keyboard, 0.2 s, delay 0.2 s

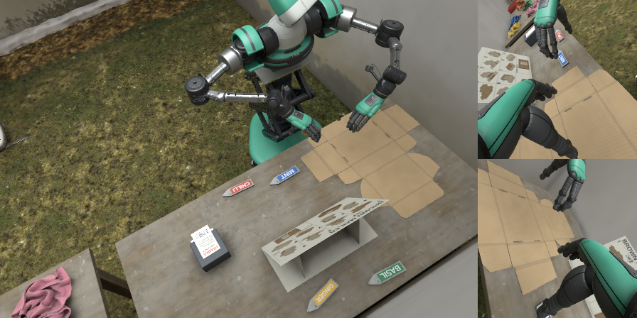R 139 1109 801, 8 98 -17, 94 -13 -32, 96, tips 15 -12 123, 21 106 124, 4 106 125, -13 107 122, -28 104 102. L 373 1086 840, 2 100 1, 85 -2 52, 96, tips 15 12 123, 21 -106 124, 4 -106 125, -13 -107 122, -28 -104 102. Base. Camera 2049, -11 84 53, 99 13 0

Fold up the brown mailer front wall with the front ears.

B -5 16 0.3
